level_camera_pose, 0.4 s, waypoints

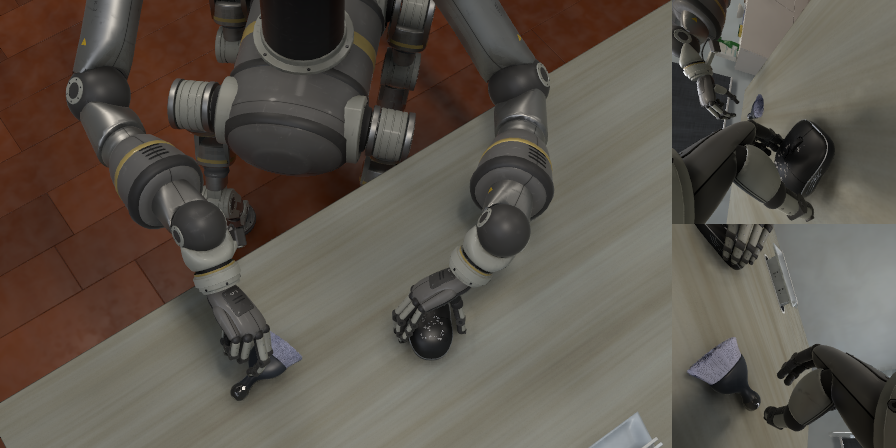R -135 1427 584, -17 87 -46, 77 -17 -62, 36, tips 13 15 104, 20 64 105, 5 64 105, -8 34 56, -18 33 50. L 140 1476 652, 4 88 -48, 100 -4 0, 75, tips 13 4 105, 18 -84 106, 3 -83 105, -10 -84 102, -23 -81 89. Camera 1502, 0 87 49, 100 0 0
R466857396483587454577483438036t500500500i500500500m500500500r500500500l500500500 L535869413504588452600496500075t500500500i500500500m500500500r500500500l500500500

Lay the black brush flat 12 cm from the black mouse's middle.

R468867394484588455576482438026t500503500i500497500m500497500r500500499l501500500 L535871413504588452600496500060t500495500i500509500m500507500r500511500l500508502
